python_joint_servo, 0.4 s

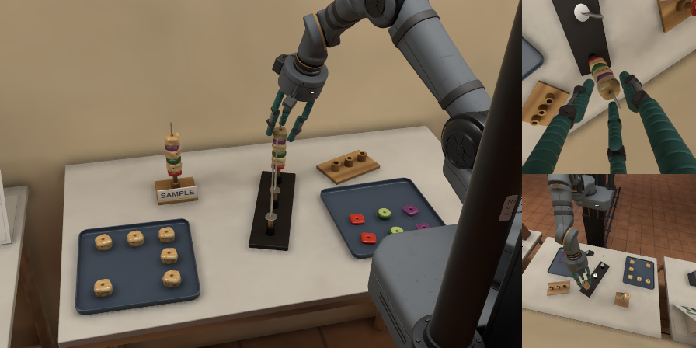R joints 6 -24 51 81 0 34 -9, 722 165 173, 28 17 -94, -20 97 12, 47. Torso joints 904. Base. Camera -481 524 939, 79 -20 -58, -23 -97 2
arm.servo_j([0.113, -0.417, 0.898, 1.409, 0.008, 0.597, -0.157])
arm.gripper.move(0.047)
torso.move(0.904)
base.move(0.000, 0.000, 0.000)

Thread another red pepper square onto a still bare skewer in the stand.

arm.servo_j([0.109, -0.412, 0.816, 1.439, -0.037, 0.660, -0.149])
